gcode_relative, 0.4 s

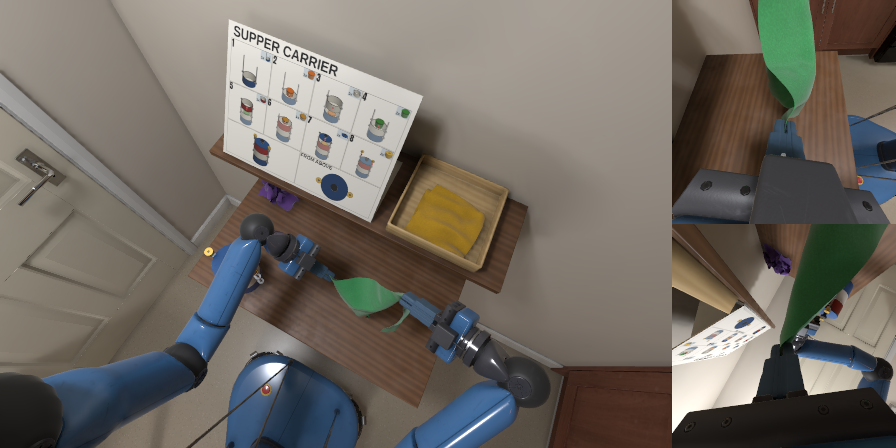R 472 -134 382, 25 90 -37, -79 -3 -62, 2. L 478 55 219, 8 -75 -66, -97 9 -21, 2. Base. Camera 293 -51 1037, 36 17 -92, 47 -88 2

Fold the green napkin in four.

T1 G91 G1 X10.2 Y-11.9 Z-11.5 A-1.3 B-0.1 C-2.6 S3.0
T2 G91 G1 X7.1 Y12.9 Z19.6 A7.2 B-7.5 C5.2 S2.9
